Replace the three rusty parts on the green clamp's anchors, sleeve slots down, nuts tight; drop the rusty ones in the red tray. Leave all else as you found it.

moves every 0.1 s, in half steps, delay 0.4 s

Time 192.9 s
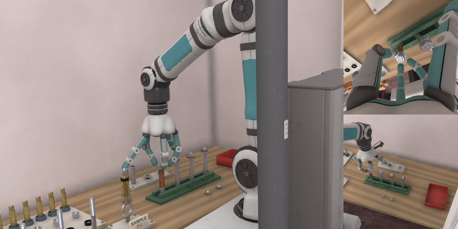C511 R487596563500600500578500437031t500477646i609465633m514519646r486519646l388463629e547490492

Rt500499500m497496500r503496500
R502500499m497496500r503496500
Rt500502499m500499500r500499500
Rt500516492i502499498m494491494r506491494l502501502
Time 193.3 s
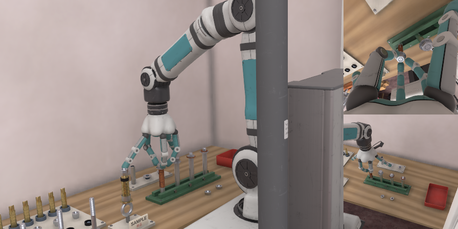C511 R487596563500600500578500437020t500482647i609465633m511515647r489515647l388463629e547490492

Rt500527483i499500500m487482485r513482485l506502505
Rt500533475i496501503m482476478r517476478
Ri495501504l506502505
Ri496501503r515477480l506502505
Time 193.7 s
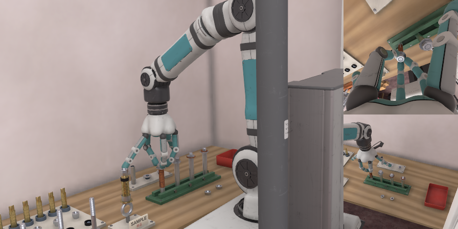C511 R487596563500600500578500437017t500482647i609465633m510513647r491513647l388463629e547490492

Rt500531477i498501501r515478481l506502505
Ri499501501l506502504
Rl506502504
R504498502500494500500t500530477i501499499l506502504
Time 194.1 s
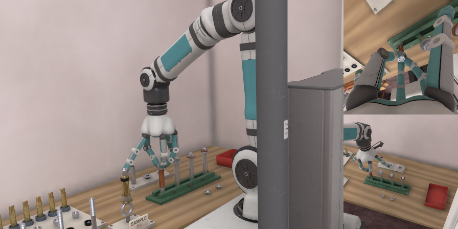C511 R487597563500600500578500438012t500485646i602467638m509512646r493511645l394465635e546490493

R504498502500456500500l507502504
R504496502500416500500
R504496502500396500500i499501501r517479481
R503496500500392500500i498501501m488474479r520481481l504501502
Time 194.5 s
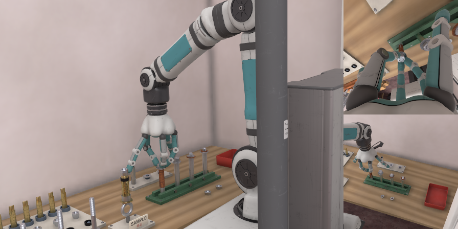C511 R487597563500600500579500438012t500485646i599468640m509512646r493512645l401468640e546490493

R503496500500392500500m492472480r523483480l504502502
R503496500500392500500i499500500m495471481r525485481
R503496500500392500500t499529477i498501501m496471481
R502496503500392500500t499529477i496501502
